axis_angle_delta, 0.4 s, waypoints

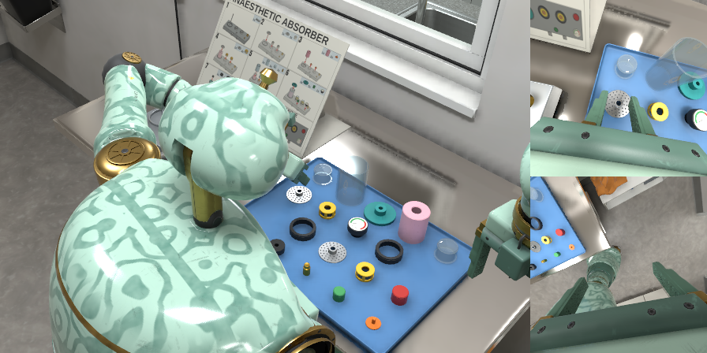R 331 -280 361, 0 0 -100, -5 -100 0, 110. L 476 331 64, 59 9 -80, 16 -99 0, 36. Base. Camera -208 -497 993, 44 61 -66, 81 -58 0

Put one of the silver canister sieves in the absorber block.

right position: 0.0 0.0 0.0
left position: 0.3 -0.7 -1.3; rotation: 0.07 -0.99 -0.15 1.7
